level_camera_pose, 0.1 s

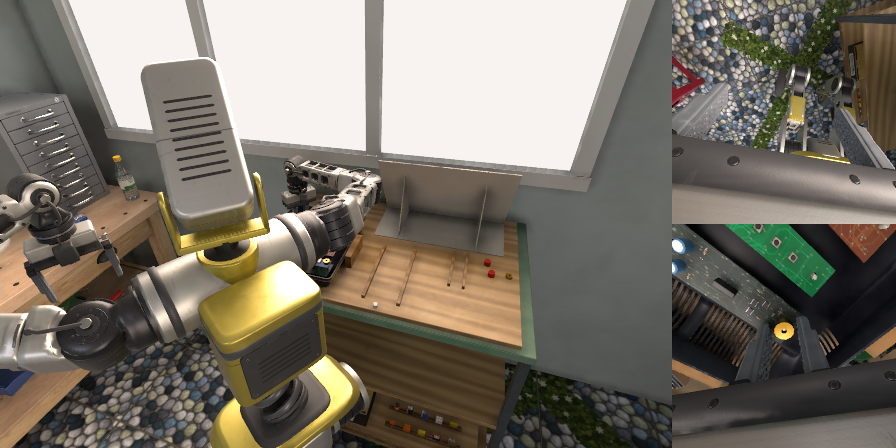R -161 714 1102, 0 100 0, -86 0 -51, 27. L -540 490 556, 0 100 0, 80 0 61, 110. Base. Camera 768, -3 56 83, 100 5 0
R460679525500600500414500449027 L365622389500600500580500561110 B500500500

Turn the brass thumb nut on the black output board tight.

R460679525500600500415500448013
